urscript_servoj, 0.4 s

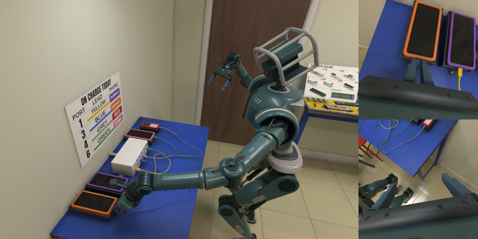R joints 39 70 3 133 -73 97 6, 338 -254 259, 37 44 -82, 77 -64 0, 110. L joints 71 59 -72 45 -87 48 -19, 630 585 42, 61 2 -79, 2 -100 -1, 11. Torso joints 316. Base. Camera 289 1053 782, 18 -83 -52, -97 -24 4
servoj([0.6812, 1.2225, 0.0610, 2.3286, -1.2797, 1.7004, 0.1038]) # right
rq_move(0) # right
servoj([1.2454, 1.0235, -1.2643, 0.7783, -1.5164, 0.8336, -0.3288]) # left
rq_move(230) # left
set_torso([0.316])
set_base([0.000, 0.000, 0.0000])

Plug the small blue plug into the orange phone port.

servoj([0.6822, 1.2224, 0.0595, 2.3288, -1.2805, 1.7002, 0.1038]) # right
servoj([1.2457, 1.0258, -1.2646, 0.7816, -1.5166, 0.8347, -0.3273]) # left
rq_move(195) # left
